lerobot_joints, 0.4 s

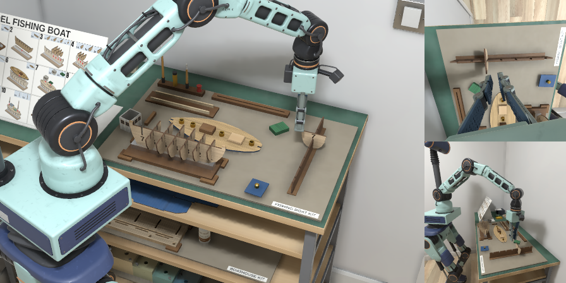R joints 18 52 -4 70 3 58 38, 611 -215 916, 0 0 -100, -87 -50 0, 16. Torso joints 379. Camera -630 -931 2017, 60 49 -64, 64 -77 0
{"j1.pos": 18.2, "j2.pos": 51.7, "j3.pos": -3.6, "j4.pos": 69.9, "j5.pos": 3.0, "j6.pos": 58.5, "j7.pos": 38.1, "grip.pos": 12, "t1.pos": 378.5}

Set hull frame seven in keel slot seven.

{"j1.pos": 20.2, "j2.pos": 62.5, "j3.pos": -6.0, "j4.pos": 51.8, "j5.pos": 6.0, "j6.pos": 65.5, "j7.pos": 47.1, "grip.pos": 12, "t1.pos": 378.5}
